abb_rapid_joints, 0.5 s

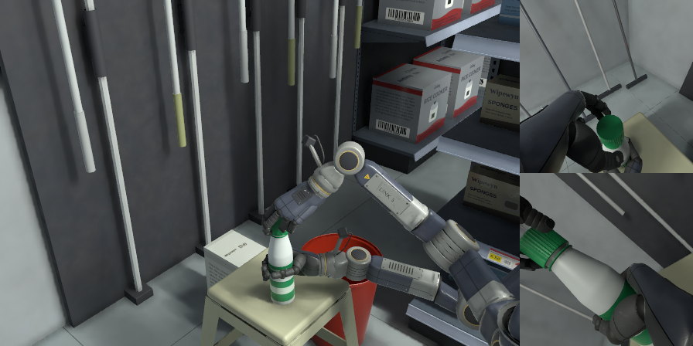R joints -37 53 20 45 67 -25 7, 669 236 571, 10 99 3, 99 -10 5, 14, tips 17 24 122, 16 58 123, 4 46 122, -12 55 119, -29 65 109. L joints -36 95 49 59 -90 -87 62, 660 199 699, 41 -10 -91, -23 -97 0, 58, tips 15 -10 124, 24 -83 126, 6 -84 125, -10 -40 66, -21 -39 60. Torso joints 66. Camera -23 996 1415, 60 -64 -48, -74 -67 -2
T_ROB_R: MoveAbsJ [-36.9,53.5,20.3,45.3,67.0,-25.0,7.4], vmax, fine, tool0;
T_ROB_R: g_MoveTo 13.6;
T_ROB_R: Set_thumb [16.9,23.8,122.2];
T_ROB_R: Set_index [16.5,58.5,122.7];
T_ROB_R: Set_middle [3.8,46.4,122.4];
T_ROB_R: Set_ring [-11.5,54.5,119.4];
T_ROB_R: Set_little [-28.9,65.2,109.5];
T_ROB_L: MoveAbsJ [-36.1,94.6,49.2,58.7,-90.4,-87.2,61.6], vmax, fine, tool0;
T_ROB_L: g_MoveTo 58.4;
T_ROB_L: Set_thumb [15.3,-10.0,124.4];
T_ROB_L: Set_index [23.7,-83.3,125.6];
T_ROB_L: Set_middle [6.5,-83.7,125.3];
T_ROB_L: Set_ring [-9.7,-40.2,65.7];
T_ROB_L: Set_little [-21.4,-39.3,59.5];
Set_torso [65.8];

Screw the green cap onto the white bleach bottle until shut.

T_ROB_R: MoveAbsJ [-39.2,52.3,20.9,47.4,62.8,-19.2,11.0], vmax, fine, tool0;
T_ROB_R: g_MoveTo 0.2;
T_ROB_R: Set_thumb [19.4,60.6,109.0];
T_ROB_R: Set_index [19.4,39.0,116.0];
T_ROB_R: Set_middle [5.1,42.2,120.0];
T_ROB_R: Set_little [-27.7,62.3,109.3];
T_ROB_L: MoveAbsJ [-31.1,97.1,45.7,40.3,-98.0,-99.4,90.0], vmax, fine, tool0;
T_ROB_L: g_MoveTo 58.7;
T_ROB_L: Set_thumb [15.4,-10.1,124.5];
T_ROB_L: Set_index [23.7,-83.4,125.6];
T_ROB_L: Set_middle [6.5,-83.6,125.3];
T_ROB_L: Set_ring [-9.8,-40.2,65.8];
T_ROB_L: Set_little [-21.3,-39.6,59.6];
